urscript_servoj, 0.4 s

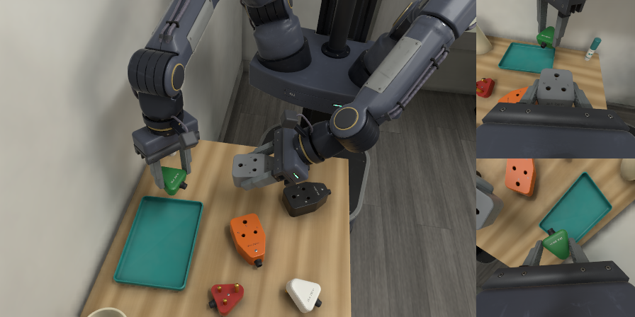R joints -11 51 -17 54 -4 69 120, 652 -206 127, 12 4 -99, 87 -48 8, 52. L joints -14 49 -1 84 51 36 78, 584 -70 118, 22 -77 -60, -96 -28 0, 60. Torso joints 407. Camera 1038 76 708, -61 -23 -76, -35 94 0
servoj([-0.1937, 0.8973, -0.2990, 0.9361, -0.0777, 1.2122, 2.0914]) # right
rq_move(135) # right
servoj([-0.2359, 0.8559, -0.0095, 1.4648, 0.8871, 0.6295, 1.3527]) # left
rq_move(117) # left
set_torso([0.407])

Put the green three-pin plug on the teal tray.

servoj([-0.1606, 1.0069, -0.3607, 0.8917, -0.1119, 1.1335, 2.1545]) # right
rq_move(158) # right
servoj([-0.2357, 0.8549, -0.0092, 1.4656, 0.8872, 0.6299, 1.3523]) # left
rq_move(140) # left
